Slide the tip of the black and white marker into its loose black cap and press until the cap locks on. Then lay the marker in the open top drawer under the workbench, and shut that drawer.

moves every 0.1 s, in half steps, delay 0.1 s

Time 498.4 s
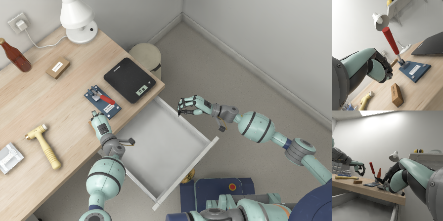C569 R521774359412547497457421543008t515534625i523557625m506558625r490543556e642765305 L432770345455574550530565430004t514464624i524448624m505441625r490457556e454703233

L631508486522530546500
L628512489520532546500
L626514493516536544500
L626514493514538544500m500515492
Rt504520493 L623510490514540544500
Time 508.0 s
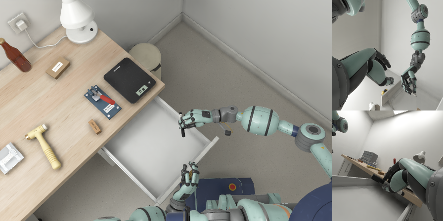C569 R524785342429569483429430509009t515534625i524557625m507558625r490543556e645747317 L527774292498505600448585495031t515476624i524430626m506430625r490460566e457734230

R484560462516496451500e434438509 L487580400496504482500
R481562462516496451500e416440500 L481592411492506488500
R479562463516498451500e400438487 L477600426488508493500
R475564464514498453500e387452472 L474610449483510499500e521542496
R475560467514500457500e388472457 L475610470479512507500
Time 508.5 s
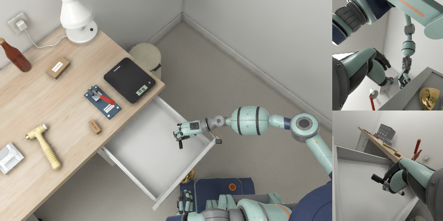C569 R520803333466594492406466499009t515534625i524557625m507558625r490543556e629728319 L523796268503511599460591491031t515476624i524430626m506430625r490460566e463748222

R483552474510500467500e419508461 L481596492480512509500
R489536481506500479500e466544473 L488570506483510509500
R496532486504500485500e492570481 L494558513484508510500
R499530489e501572483 L498548516484506510500
R501528493502500497500e502564484 L498542516487506510500
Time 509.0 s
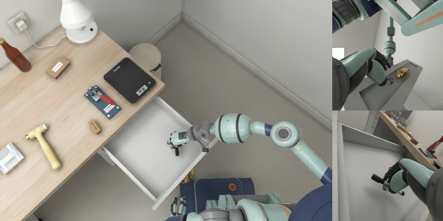C569 R517816328490600499401490496009t515534625i524557625m507558625r490543556e612728312 L518817265511525596454587483031t515476624i524430626m506430625r490460566e466755222

R501516496e503546487 L495526509492504507500
Re502532491
L500500500
hold
hold
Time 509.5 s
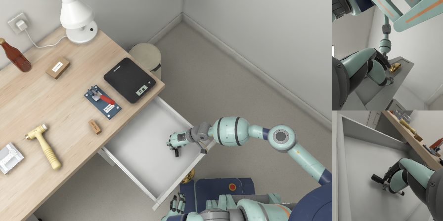C569 R517821328493600499400493496009t515534625i524557625m507558625r490543556e612734310 L518825268512533594448583478031t515476624i524430626m506430625r490460566e466756224

hold
R502496494t504517494m499493497
R502500494
R502504494e503534490
R501506493e504540488
R502508494e504538488
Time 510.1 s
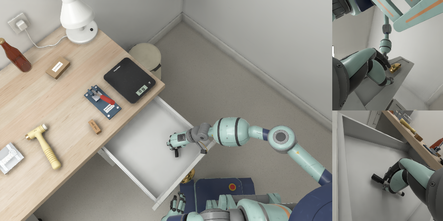C569 R516822328493600500400493496009t516534625i525557625m506558625r490543556e612735310 L518825269512533594448583478031t515476624i524430626m506430625r490460566e466756224

R502508494e502536488
R502506494e500534487
R502506494e501534486
R502494494e499514494
Re498508496
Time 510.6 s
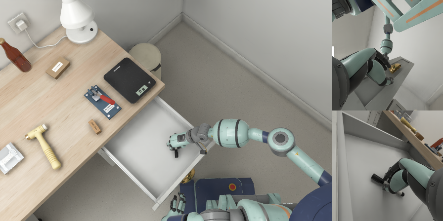C569 R517824328493600499400493496009t516534624i525557625m506557625r490543556e613740309 L518825268512533594448583478031t515476624i524430626m506430625r490460566e466756224

hold
R502496494
hold
hold
Rt501510498i498494498m500497499
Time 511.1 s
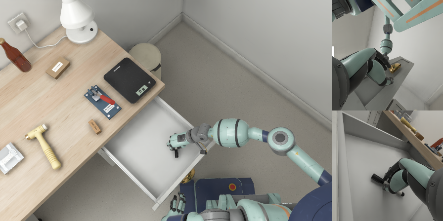C569 R517824328493600500400493496009t516534625i525557625m506557625r490543556e613739309 L518825269512533594448583478031t515476624i524430626m506430625r490460566e466756224

Rt500501500i500499500m500499500
Rt500499500i500501500m500501500
hold
Rt500499499i500501499m500501499
Ri500501500m500501500
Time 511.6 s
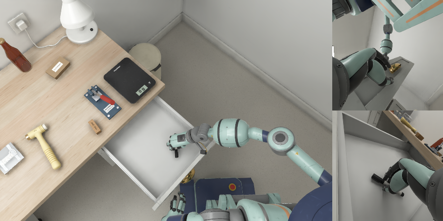C569 R517824328493600500400493496012t516532625i525559626m506559626r490543556e613739309 L518825269512533594448583478031t515476624i524430626m506430625r490460566e466756224

Rt500496500i500505500m500504500
Rt500492500i500509500m500508500r500498504
Rt500489500i499510500m500510500r500499505
Rt500489500r500499505
Rt499492500r500499505
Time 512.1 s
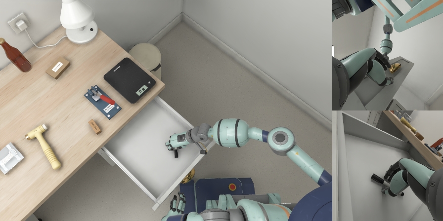C569 R517824328493600500400493496030t516523624i524569625m506568625r490542560e613739309 L518825269512533594448583478031t515476624i524430626m506430625r490460566e466756224

Rr500499505
Rt499498500r500499504
hold
Rt499501500
hold
R502492494t499502500
R502484494t500503500e507516498
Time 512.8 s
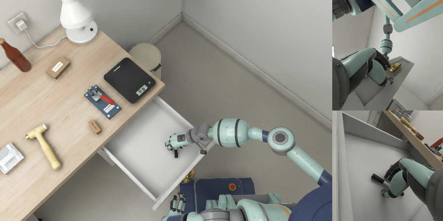C569 R517824328493600499400493496036t515519624i524570625m506570626r490540566e613739309 L518825269512533594448583478031t515476624i524430626m506430625r490460566e466756224

R502472494t500503500e510510503
R504460495t501503500e514500508
R502456497e512498507
R502474494e507508501
Re501514496
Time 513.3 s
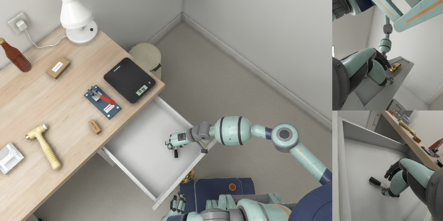C569 R517818328493600500400493496032t515523624i524570625m506570626r490540566e615736312 L518825269512533594448583478031t515476624i524430626m506430625r490460566e466756224

hold
R501494496
R502484497
R507464498499500504500e522512507
R517448501495496516500e559534516
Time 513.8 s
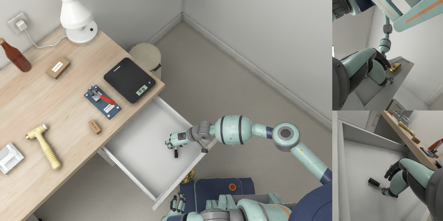C569 R517816328493600499400493496032t515523624i524570625m506570626r490540566e616734312 L518825269512533594448583478031t515476624i524430626m506430625r490460566e466756224

R535438510488492534500e597572516
R549436516483488548500e611600501
R551434513479486555500e599606481
R540432501478488557500e573596469
R521426486479494549500e545574466
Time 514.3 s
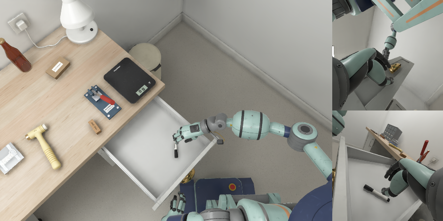C569 R524800331463592487408462491032t515523624i524570625m506570626r490540566e639749315 L518825269512533594448583478031t515476624i524430626m506430625r490460566e466756224

R508428483483502535500e524546476
R499442489490508513500
R497462495497510498500
hold
hold
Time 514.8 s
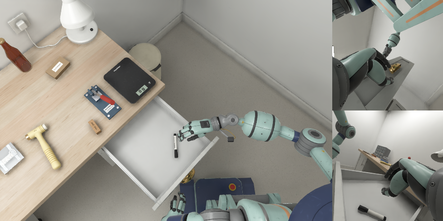C569 R526785329443579478419441498032t515523624i524570625m506570626r490540566e649754313 L518825269512533594448583478031t515476624i524430626m506430625r490460566e466756224

hold
hold
hold
L488500508
L477500520500498497500
R500496497 L470500528499494494500
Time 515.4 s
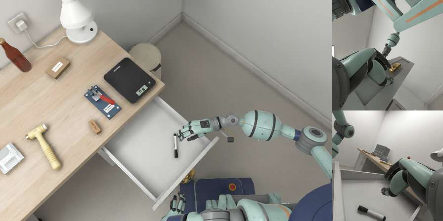C569 R526785329443579479419441498032t515523624i524570625m506570626r490540566e649754314 L517825269512533594448583478031t515476624i524430626m506430625r490460566e466756224

L468500531499490492500
L459500542499486489500
L450500550500480484500t496502500
L441500558499476482500
L435500563499472479500t499501500
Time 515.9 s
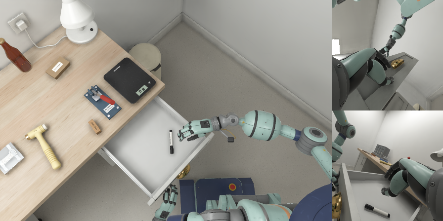C569 R526784329443579479419441498032t515523624i524570625m506570626r490540566e649754314 L508825278506533594458587472031t515476624i524430626m507430625r490460566e466755226

L432500566499470476500
L432500566497468475500t501500500m498501500
L431500565499468476500
L431500565499470476500m498502500
L432500563499470476500
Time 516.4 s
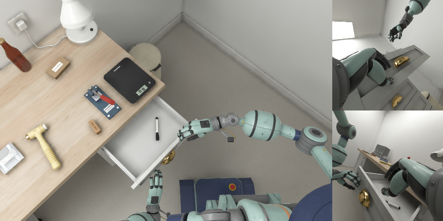C569 R526784329443579479419441498032t515523624i524570625m506570626r490540566e649754314 L492825293491535593483592464032t515477624i524430626m507429625r490460566e466756228

L432498566497470475500
L431498568499470476500
L431498568497470478500m500498501
L431498568496470476500m500497502
L429498567497470475500
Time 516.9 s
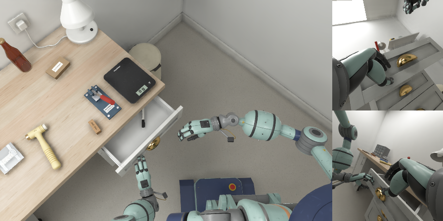C569 R526784329443579479419441498032t515523624i524570625m506570626r490540566e649754314 L472825312474539588515592463030t515477624i524430626m506433624r490460566e466757232

L428498568499470476500m500497502
L428500568499470476500m500496501
L432498566497472478500e509512540
L436498561497474478500m500495501
L445496553498476480500
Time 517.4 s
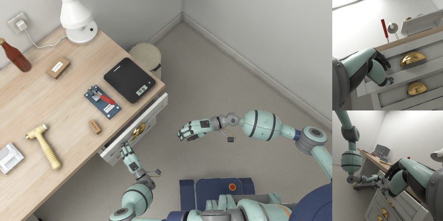C569 R526784329443579479419441498032t515523624i524570625m506570626r490540566e649754314 L454825330461548579544585470030t515477624i524430626m506432625r490460566e467758238

L455498544497482485500m499494502
L468498531499486489500
L477498520499490492500
L490498510
L495498503
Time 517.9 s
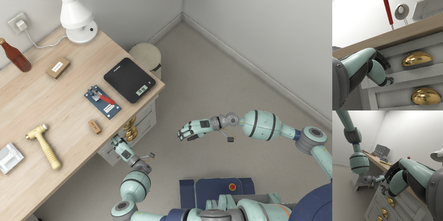C569 R526784329443579479419441498032t515523624i524570625m506570626r490540566e649754314 L443825340456554572558578477032t515477624i524430626m506428626r490460566e468759243

Lm501498500
hold
Lm501499500
L496498502
L493498505
L491500508
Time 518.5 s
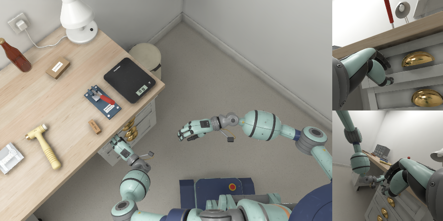C569 R526784329443579479419441498032t515523624i524570625m506570626r490540566e649754314 L442824341456554571559577478031t515476624i524430626m506430625r490460566e468759244

L491500508
L491500508
L494500508
L494500508
L493498505m500501500
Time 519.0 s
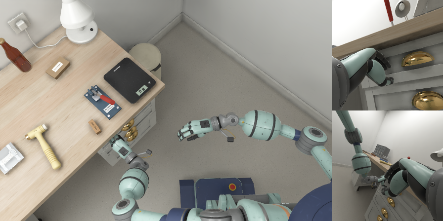C569 R526784329443579479419441498032t515523624i524570625m506570626r490540566e649754314 L439825343456554571559577478032t515476624i524430626m507428626r490460566e469760245

L493498505
L493498505
L493498505
L491498505
L491498505
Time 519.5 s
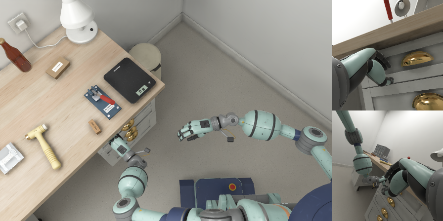C569 R526784329443579479419441498032t515523624i524570625m506570626r490540566e649754314 L437825345456555571559577477032t515476624i524430626m507430626r490460566e469760246

L491498505
L488498508m500498500
R500498497 L501500498
Lm500495501
Lm500495502
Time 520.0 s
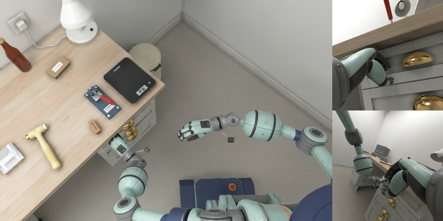C569 R526784328443579479419441498032t515523624i524570625m506570626r490540566e649754314 L437825346456554572559578478030t515477624i523431626m506431625r490460566e470761247

R501498496 Lm500497501
hold
hold
L506496489m500497501
L517496478
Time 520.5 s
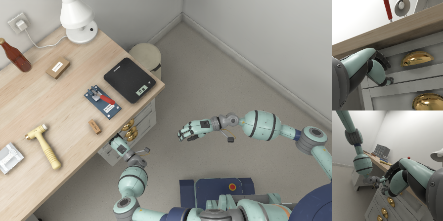C569 R526784328443579479419441498032t515523624i524570625m506570626r490540566e649754314 L437825346456554571559577477031t515476624i524430626m506431625r490460566e470761247

L537498463m500499500
L552496447m500501500
L560490440
L558482444m500501500
L546480455
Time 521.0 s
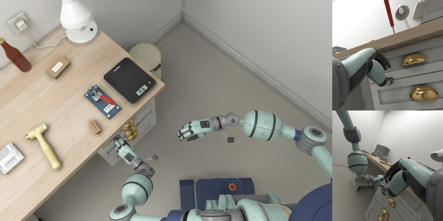C569 R526784328443579479419441498032t515523624i524570625m506570626r490540566e649754314 L449823334456555571559577477032t515476624i524430626m506429626r490460566e467758241

L530482468
L515488484
hold
L500498497
hold
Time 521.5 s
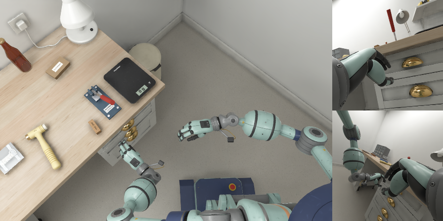C569 R526784328443579479419441498032t515523624i524570625m506570626r490540566e649754314 L455821329456555571559577477031t515476624i524430626m506429626r490460566e465755237

hold
hold
hold
hold
hold
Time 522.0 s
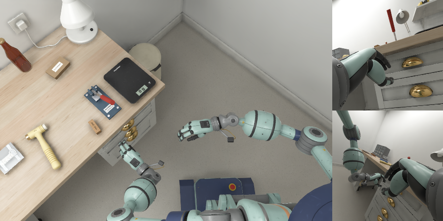C569 R526784328443579479419441498032t515523624i524570625m506570626r490540566e649754314 L455821329456555571559577477031t515476624i524430626m506429626r490460566e465755237

done
